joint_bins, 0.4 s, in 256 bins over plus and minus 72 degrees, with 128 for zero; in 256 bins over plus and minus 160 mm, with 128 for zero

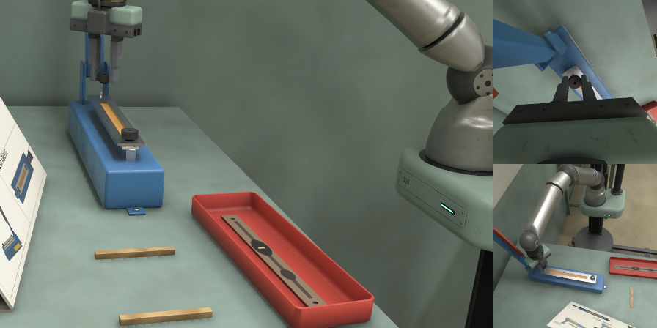R joints 20 49 12 56 -9 77 -68, 686 -166 129, 0 0 -100, -85 53 0, 23. Torso joints 445. Camera 916 1164 422, -34 -89 -31, -94 33 9

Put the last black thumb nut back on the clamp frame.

128 130 129 126 127 129 124 0 128
